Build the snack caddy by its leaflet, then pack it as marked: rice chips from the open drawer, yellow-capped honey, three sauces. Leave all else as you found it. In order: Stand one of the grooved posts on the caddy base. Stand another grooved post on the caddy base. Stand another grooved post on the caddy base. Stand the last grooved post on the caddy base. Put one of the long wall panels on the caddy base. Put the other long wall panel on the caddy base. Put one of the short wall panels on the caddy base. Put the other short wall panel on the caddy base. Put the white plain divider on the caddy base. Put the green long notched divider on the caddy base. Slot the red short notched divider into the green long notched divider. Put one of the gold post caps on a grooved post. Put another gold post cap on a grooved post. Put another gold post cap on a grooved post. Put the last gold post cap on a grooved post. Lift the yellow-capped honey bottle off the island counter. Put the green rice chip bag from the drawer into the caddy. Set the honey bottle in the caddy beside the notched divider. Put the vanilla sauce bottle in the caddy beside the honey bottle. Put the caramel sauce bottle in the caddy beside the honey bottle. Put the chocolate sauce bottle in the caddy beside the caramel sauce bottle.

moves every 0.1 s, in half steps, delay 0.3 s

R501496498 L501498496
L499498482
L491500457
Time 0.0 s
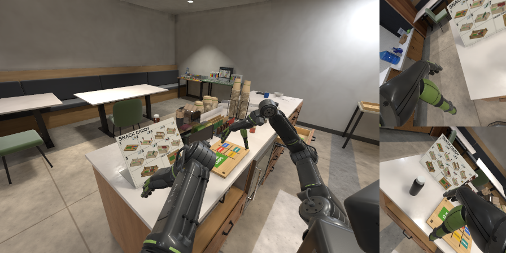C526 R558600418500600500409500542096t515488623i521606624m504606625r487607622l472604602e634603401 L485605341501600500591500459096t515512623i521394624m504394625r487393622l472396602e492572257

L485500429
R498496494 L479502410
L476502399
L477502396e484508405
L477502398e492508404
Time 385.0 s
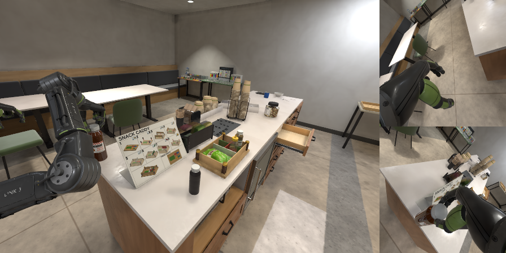C526 R406577399500600500527500596034t515521624i524570626m506568625r490543556l478542551e437573325 L267597439500600500472500404071t515496625i524410626m507410625r490459566l478461559e197585392

B478432515
B478431515
B478431514
B478431514
B478432515
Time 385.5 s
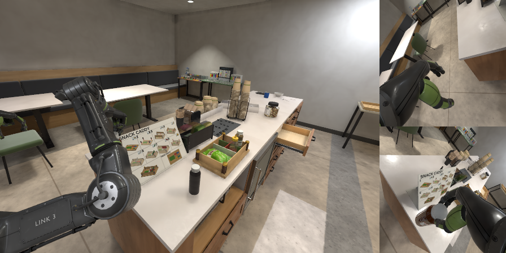C526 R437577382500600500521500598034t515521624i524570626m506568625r490543556l478542551e469573311 L295597413500600500478500402071t515496625i524410625m507410625r490459566l478461559e226585365

B479432515
B479432515
B479432515
B478433514
B479434514
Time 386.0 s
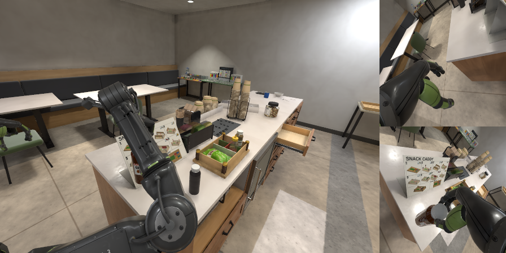C526 R463577369500600500516500599034t515521624i524570626m506568625r490543556l478542551e502573299 L320597393500600500483500401071t515496625i524410625m507410625r490459566l478461559e257585339

B479436514
B480437514
B480438513
B481439513
B481441513
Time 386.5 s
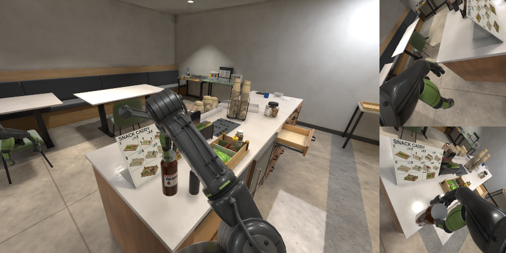C526 R492577356500600500511500599034t515521624i524570626m506568625r490543556l478542551e535573289 L348597373500600500489500401071t515496625i524410626m507410625r490459566l478461559e287585315

B482443512
B482445512
B483447511
B484449511
B484451510
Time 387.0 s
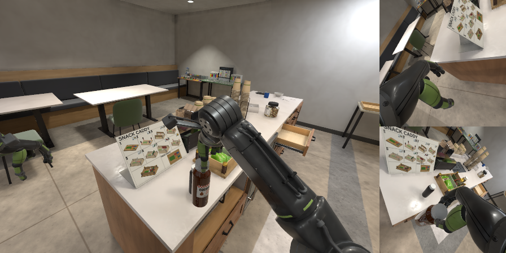C526 R519577347500600500506500600034t515521624i524570626m506568625r490543556l478542551e564573282 L374597356500600500493500400071t515496625i524410625m507410625r490459566l478461559e316585296

B485454510
B486456509
B487459509
B488462509
B489465508
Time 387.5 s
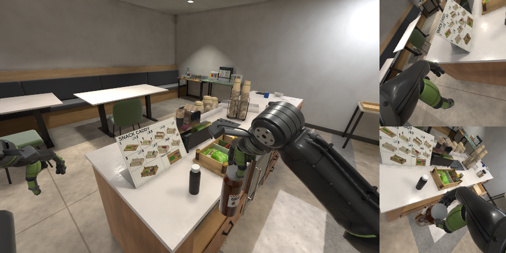C526 R540577340500600500502500600034t515521624i524570626m506568625r490543556l478542551e588573276 L395597344500600500497500400071t515496625i524410625m507410625r490459566l478461559e340585281

B489468507
B490471506
B491474505
B493477505
B494480505
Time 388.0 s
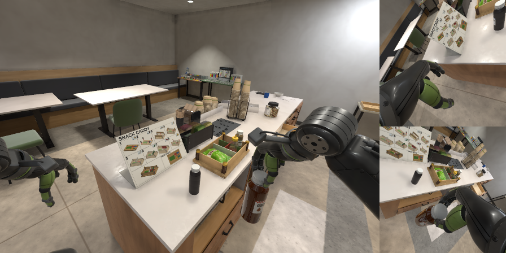C526 R556577336500600500499500600034t515521624i524570626m506568625r490543556l478542551e606573273 L411597335500600500500500400071t515496625i524410625m507410625r490459566l478461559e357585271

B495483504
B495486502
B496490502
B498494502
B499497501
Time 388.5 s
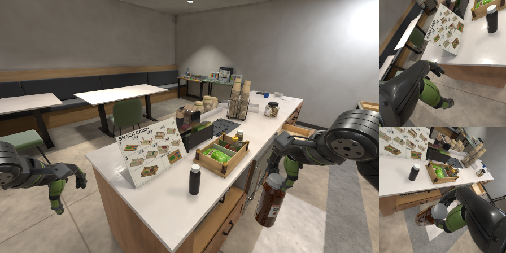C526 R565577334500600500498500600034t515521624i524570626m506568625r490543556l478542551e616573272 L420597331500600500502500400071t515496625i524410626m507410625r490459566l478461559e367585266

hold
hold
hold
hold
hold
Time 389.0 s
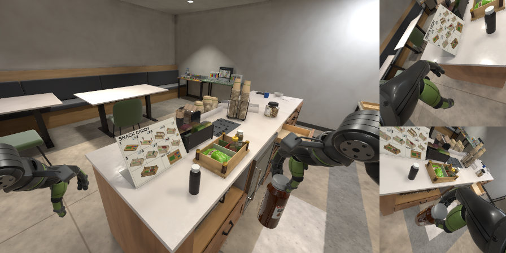C526 R566577333500600500497500600034t515521624i524570626m506568625r490543556l478542551e617573272 L421597330500600500502500400071t515496625i524410626m507410625r490459566l478461559e369585265

hold
B500499501
B501497502
B501495503
B502494504
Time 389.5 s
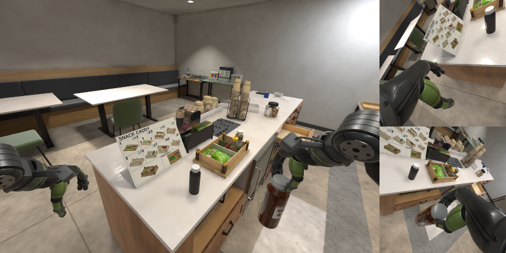C526 R566577333500600500497500600034t515521624i524570626m506568625r490543556l478542551e617573272 L421597330500600500502500400071t515496625i524410626m507410625r490459566l478461559e369585265

B502494505
B502493506
B502491506
B503491506
B503491507
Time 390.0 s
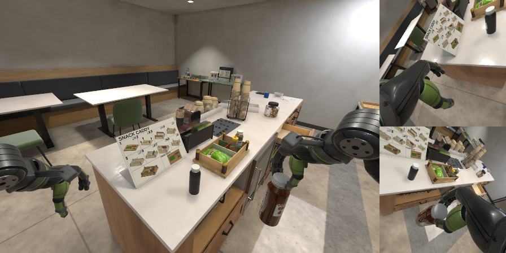C526 R567577336500600500495500600034t515521624i524570626m506568625r490543556l478542551e620573275 L423597330500600500504500400071t515496625i524410625m507410625r490459566l478461559e371585264

B503490507
B503490507
B503490507
B503490507
B503491506
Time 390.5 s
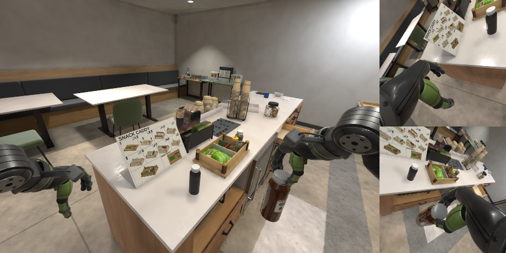C526 R570577339500600500493500600034t515521624i524570626m506568625r490543556l478542551e624573280 L425597330500600500507500400071t515496625i524410626m507410625r490459566l478461559e375585262

B502492506
B502493505
B502494505
B502495504
B501496503
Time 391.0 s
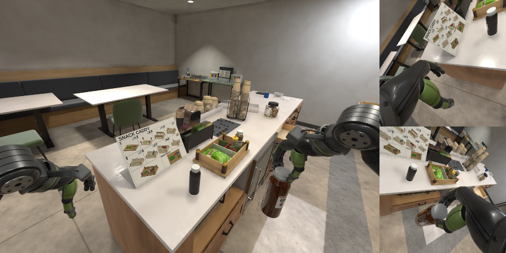C526 R572577342500600500490500600034t515521624i524570626m506568625r490543556l478542551e627573284 L428597329500600500509500400071t515496625i524410625m507410625r490459566l478461559e379585261

B501497501
hold
B500499501
B500499502
B501497502
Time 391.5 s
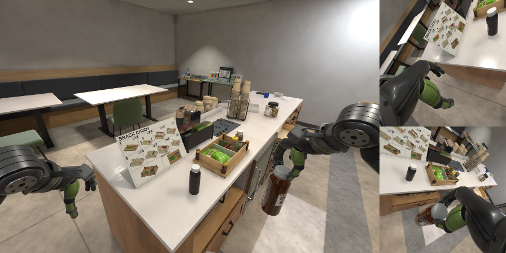C526 R573577344500600500490500599034t515521624i524570626m506568625r490543556l478542551e628573286 L428597329500600500510500400071t515496625i524410625m507410625r490459566l478461559e381585261

B501496503
B502494504
B502493505
B502492506
B503491506
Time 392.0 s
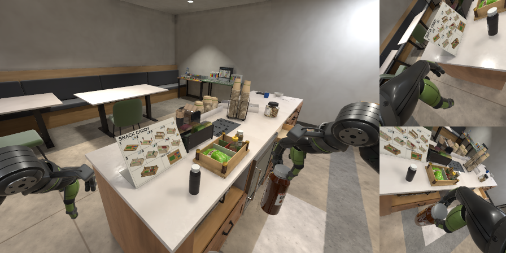C526 R573577345500600500489500599034t515521624i524570626m506568625r490543556l478542551e629573288 L429597329500600500511500401071t515496625i524410626m507410625r490459566l478461559e382585260

B503490507
B503490507
B503491507
B503491507
B503491507
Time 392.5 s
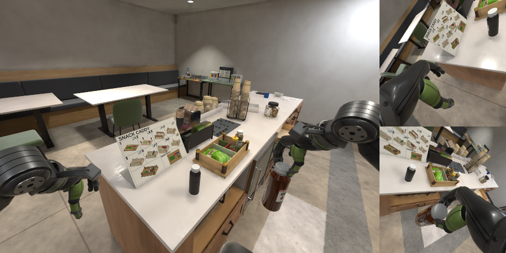C526 R575577348500600500486500599034t515521624i524570626m506568625r490543556l478542551e633573293 L431597329500600500513500401071t515496625i524410625m507410625r490459566l478461559e386585259

B503491506
B502492506
B502492505
B502493504
B501495504
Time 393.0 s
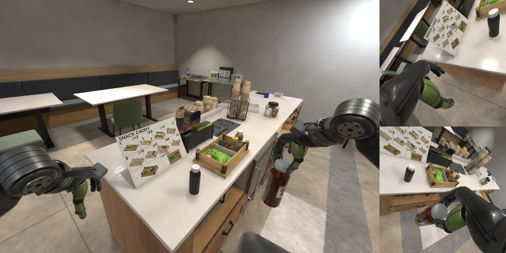C526 R577577352500600500484500599034t515521624i524570626m506568625r490543556l478542551e636573298 L434597329500600500516500401071t515496625i524410626m507410625r490459566l478461559e390585257

B501497503
Ri496478493
hold
B500499501
B501497502
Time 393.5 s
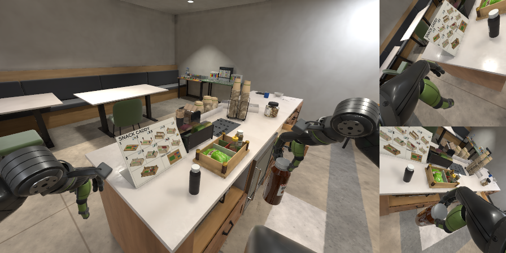C526 R578577354500600500483500598034t515521624i523571626m506568625r490543556l478542551e638573300 L435597329500600500517500401071t515496625i524410626m507410625r490459566l478461559e392585257

B501496503
B501495504
B502493505
B503492505
B503492506
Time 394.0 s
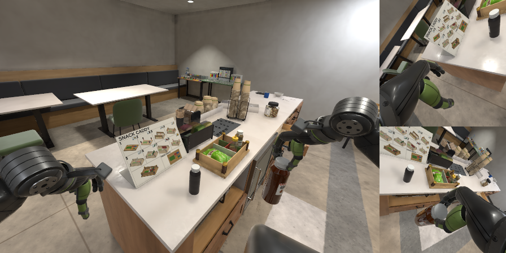C526 R578577355500600500482500598034t516521624i522571626m506568625r490543556l478542551e638573302 L435597329500600500518500402071t515496625i524410626m507410625r490459566l478461559e394585257

B502491506
B502490507
B503490507
Rt502535488i499479493 B503491507
B503491507
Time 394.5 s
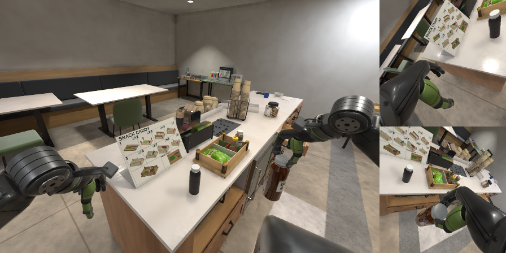C526 R580577358500600500479500598034t516521624i522571626m506568625r490543556l478542551e641573307 L438597329500600500520500402071t515496625i524410626m507410625r490459566l478461559e398585256

B503491507
B503491506
B502492505
B502494504
B501495504
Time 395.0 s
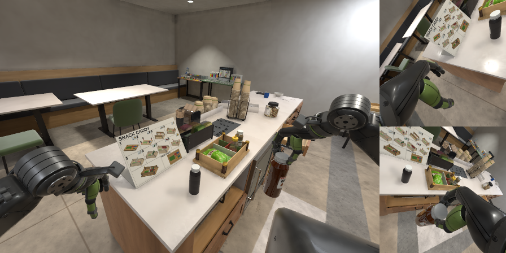C526 R581577362500600500477500597034t515521624i524570626m506568625r490543556l478542551e644573312 L440597329500600500522500403071t515496625i524410626m507410625r490459566l478461559e402585255

B501496503
hold
hold
B500499501
B501498502
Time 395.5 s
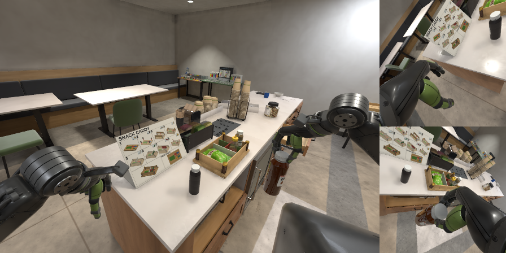C526 R583577364500600500476500597033t515521624i524570626m506568625r490543556l478542551e646573315 L442597329500600500523500403071t515496625i524410626m507410625r490459566l478461559e404585254

B501496503
B502495503
B502493504
B502492505
B502492507
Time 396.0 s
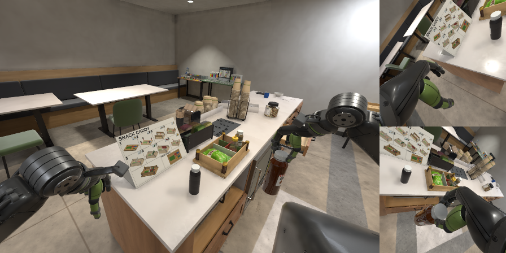C526 R582577365500600500475500597033t515521624i524570626m506568625r490543556l478542551e646573316 L442597329500600500524500403071t515496625i524410626m507410625r490459566l478461559e405585254

B503491507
B503490507
B503490507
B503491507
B503491507
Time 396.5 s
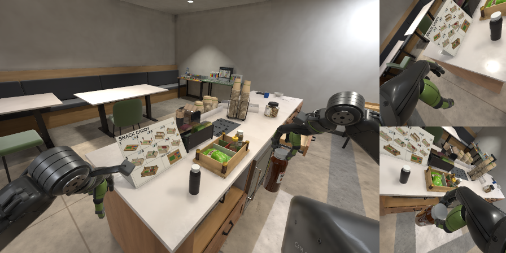C526 R584577368500600500473500596033t515521624i524570626m506568625r490543556l478542551e649573321 L444597330500600500527500404071t515496625i524410625m507410625r490459566l478461559e410585254

B503491506
B502491506
B502492505
B502494505
B502495504
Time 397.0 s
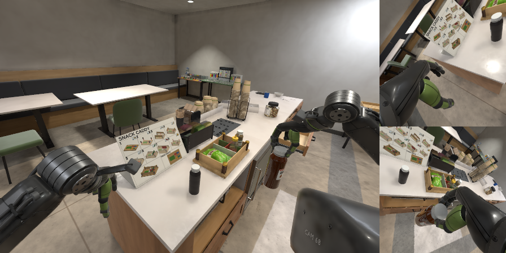C526 R586577373500600500470500595033t515521624i524570626m506568625r490543556l478542551e651573327 L447597330500600500529500404071t515496625i524410626m507410625r490459566l478461559e414585253

B501496503
hold
hold
B500499501
B501498502
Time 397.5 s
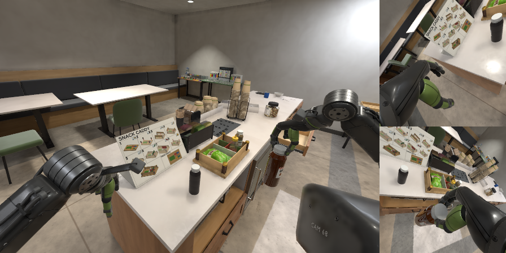C526 R586577374500600500469500595033t515521624i524570626m506568625r490543556l478542551e653573330 L448597330500600500530500405071t515496625i524410626m507410625r490459566l478461559e416585253

B501496503
B502495503
B502494504
B502493505
B502491506
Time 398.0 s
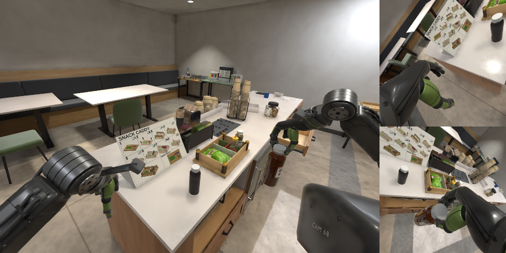C526 R586577375500600500468500595033t515521624i524570626m506568625r490543556l478542551e653573331 L448597330500600500531500405071t515496625i524410626m507410625r490459566l478461559e417585253

B503491507
B503491507
B503490507
B503490507
B503490507
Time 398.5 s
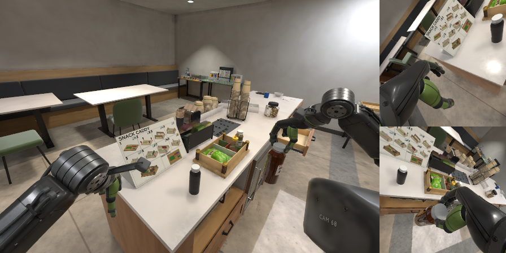C526 R587577379500600500466500594033t515521624i524570626m506568625r490543556l478542551e655573336 L451597331500600500533500406071t515496625i524410626m507410625r490459566l478461559e421585252

B503491506
B502492506
B502493505
B502493505
B502494504
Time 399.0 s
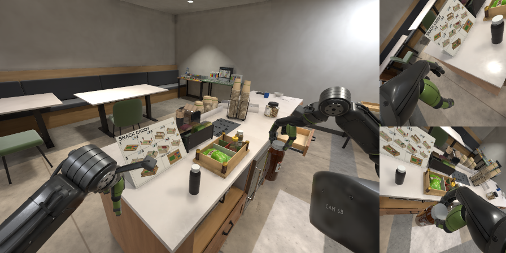C526 R589577383500600500464500593033t515521624i524570626m506568625r490543556l478542551e657573342 L453597331500600500535500406071t515496625i524410626m507410625r490459566l478461559e425585252

B501496503
B501498502
hold
B500499501
B500498501
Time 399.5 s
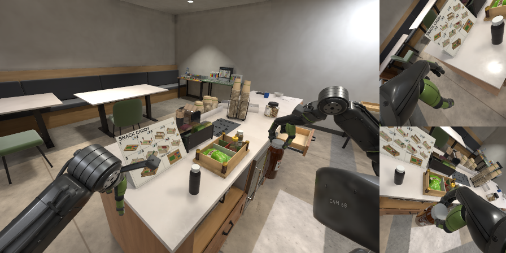C526 R589577385500600500463500593033t515521624i524570626m506568625r490543556l478542551e659573345 L455597332500600500537500407071t515496625i524410626m507410625r490459566l478461559e428585252

B501496502
B502495503
B502494505
B502493505
B502492506
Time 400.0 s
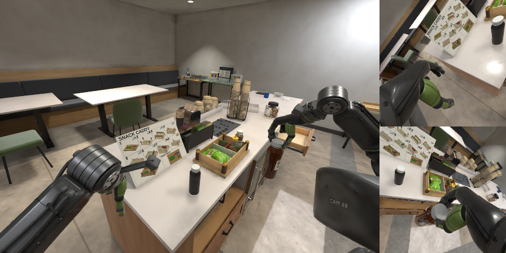C526 R589577386500600500462500592033t515521624i524570626m506568625r490543556l478542551e659573347 L455597331500600500537500407071t515496625i524410625m507410625r490459566l478461559e429585252

B503491506
B503490507
B503490507
B503490507
B503491507
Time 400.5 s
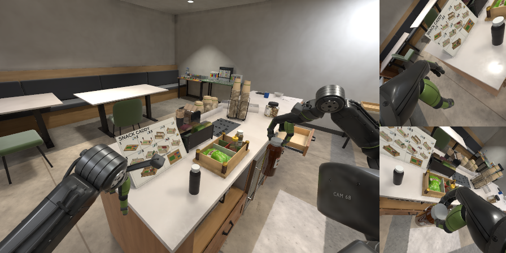C526 R590577390500600500460500592033t515521624i524570626m506568625r490543556l478542551e661573352 L457597332500600500539500408071t515496625i524410626m507410625r490459566l478461559e433585252

B502491507
B502492506
B502492505
B502493505
B502495504
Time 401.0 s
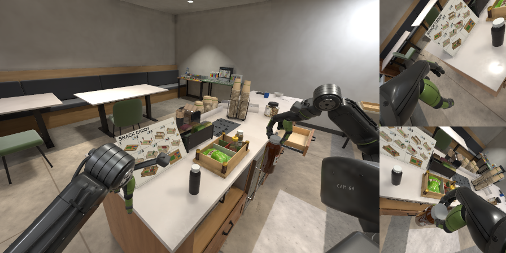C526 R591577394500600500457500590033t515521624i524570626m506568625r490543556l478542551e663573358 L459597333500600500542500409071t515496625i524410626m507410625r490459566l478461559e437585252

B502496503
hold
hold
B500499501
B500498502
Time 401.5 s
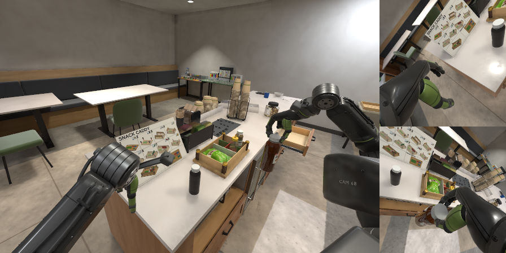C526 R592577396500600500456500590033t515521624i524570626m506568625r490543556l478542551e663573361 L461597333500600500543500410071t515496625i524410625m507410625r490459566l478461559e440585252

B501497503
B502495503
B502493504
B502492505
B502492506
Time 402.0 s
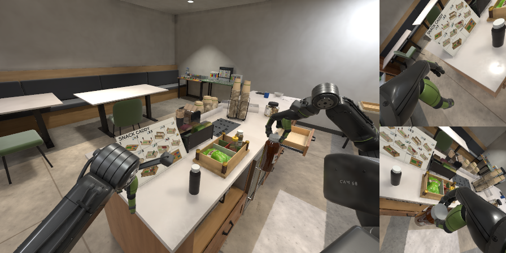C526 R591577397500600500456500590033t515521624i524570626m506568625r490543556l478542551e664573363 L461597333500600500544500410071t515496625i524410626m507410625r490459566l478461559e441585252

B503491506
B503491507
B503491507
B503490507
B503490507
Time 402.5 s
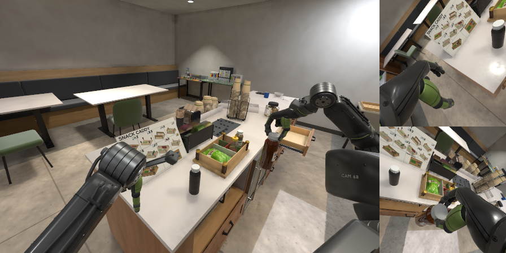C526 R592577400500600500454500589033t515521624i524570626m506568625r490543556l478542551e665573368 L463597334500600500546500411071t515496625i524410626m507410625r490459566l478461559e445585252

Rt504535488i497478493 B502491507
B502492506
B502492505
B502493505
B502495504
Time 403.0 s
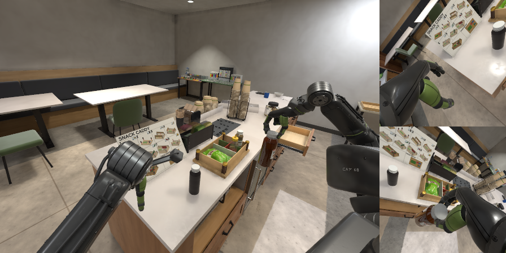C526 R593577405500600500451500587033t515521624i524570626m506568625r490543556l478542551e667573374 L466597335500600500548500412071t515496625i524410626m507410625r490459566l478461559e449585253

B502496503
hold
hold
B500499501
B500498502
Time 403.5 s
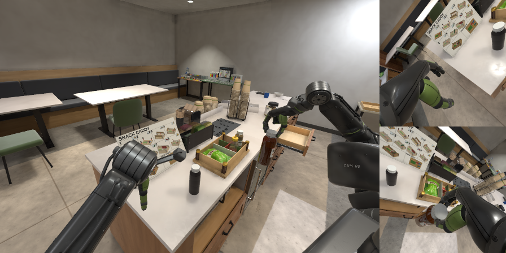C526 R593577407500600500450500587034t515521624i524570626m506568625r490543556l478542551e667573377 L467597335500600500549500413071t515496625i524410625m507410625r490459566l478461559e451585253

B501497503
B501495503
B502493504
B502493505
B503492506
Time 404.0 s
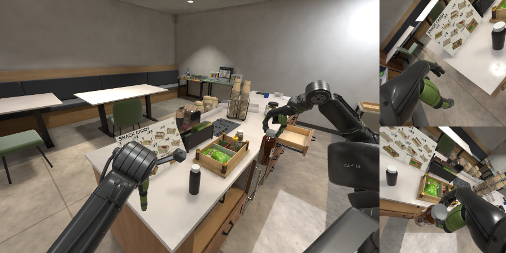C526 R593577407500600500450500586034t515521624i524570626m506568625r490543556l478542551e668573378 L467597335500600500550500413071t515496625i524410626m507410625r490459566l478461559e453585253

B503491506
B503490507
B503490507
B503491507
B503491507
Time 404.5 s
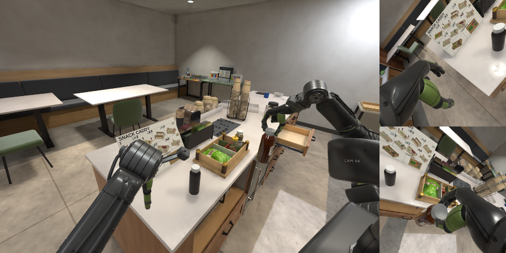C526 R593577412500600500448500585034t515521624i524570626m506568625r490543556l478542551e669573384 L469597336500600500552500414071t515496625i524410626m507410625r490459566l478461559e457585254

B502491507
B502491506
B502492505
B502493505
B502495504
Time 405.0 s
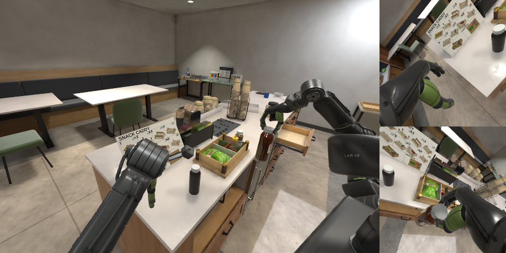C526 R594577416500600500445500584034t515521624i524570626m506568625r490543556l478542551e670573390 L472597337500600500554500416071t515496625i524410626m507410625r490459566l478461559e461585254

B502496503
hold
B500499501
hold
B500499501
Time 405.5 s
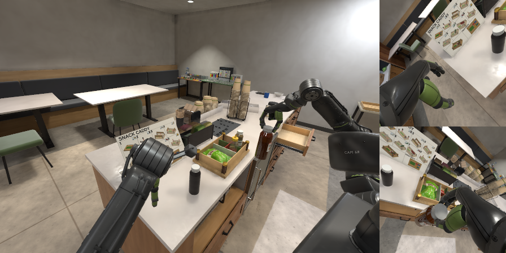C526 R594577418500600500444500583034t515521624i524570626m506568625r490543556l478542551e670573393 L473597338500600500555500417071t515496625i524410626m507410625r490459566l478461559e463585255

B501498502
B501496502
B501495503
B501495504
B502494504
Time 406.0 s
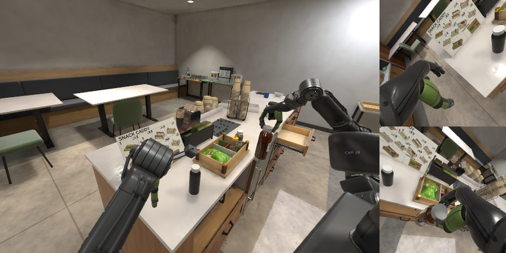C526 R594577419500600500444500583033t515521624i524570626m506568625r490543556l478542551e670573394 L473597338500600500556500417071t515496625i524410626m507410625r490459566l478461559e464585255

B502493505
B502492506
B503492506
B503491506
B503490507
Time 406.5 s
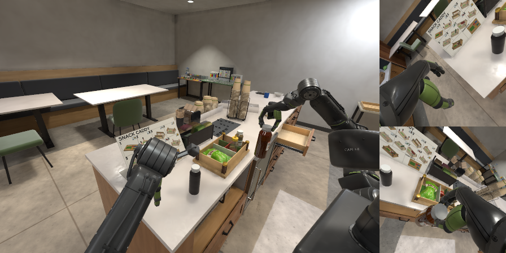C526 R594577421500600500442500582033t515521624i524570626m506568625r490543556l478542551e671573398 L475597338500600500557500418071t515496625i524410626m507410625r490459566l478461559e467585255

B503489508
B504488509
B504487509
B504487509
B504486510
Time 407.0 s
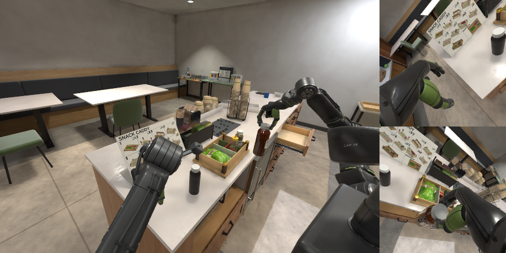C526 R594577426500600500440500580033t515521624i524570626m506568625r490543556l478542551e671573405 L477597340500600500559500419071t515496625i524410626m507410625r490459566l478461559e472585256

B504486511
B504485511
B505485511
B505485511
B505484511
